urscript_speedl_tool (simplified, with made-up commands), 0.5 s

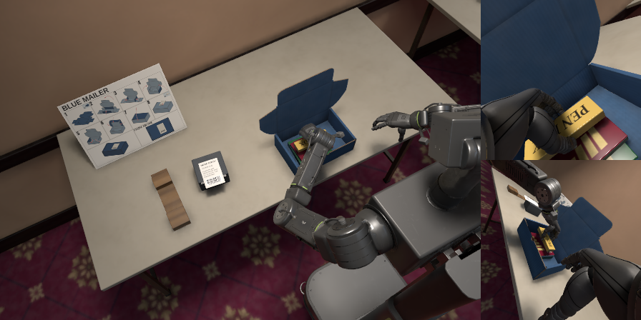R 428 1181 758, -15 99 8, -87 -17 47, 81, tips 12 -11 103, 18 90 104, 3 90 105, -11 91 102, -23 88 86. L 175 1271 809, 11 99 12, 39 7 -92, 34, tips 13 -12 105, 18 -58 105, 3 -58 105, -11 -58 102, -23 -75 92. Base. Camera 2112, -8 87 49, 100 9 0

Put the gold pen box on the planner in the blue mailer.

right: speedl(in_tool([0.000, 0.000, 0.000, 0.00, 0.00, 0.00]), a=5)
right: rq_move(0)
right: set_thumb([0.000, 0.000, 0.000])
right: set_index([0.000, 0.000, 0.000])
right: set_middle([0.000, 0.000, 0.000])
right: set_ring([0.000, 0.000, 0.000])
right: set_little([0.000, 0.000, 0.000])
left: speedl(in_tool([-0.003, 0.002, 0.024, -0.01, 0.00, 0.00]), a=5)
left: rq_move(194)
left: set_thumb([0.000, 0.000, 0.000])
left: set_index([0.000, 0.000, 0.000])
left: set_middle([0.000, 0.000, 0.000])
left: set_ring([0.000, 0.000, 0.000])
left: set_little([0.000, 0.000, 0.000])
set_base([0.000, 0.000, 0.000])
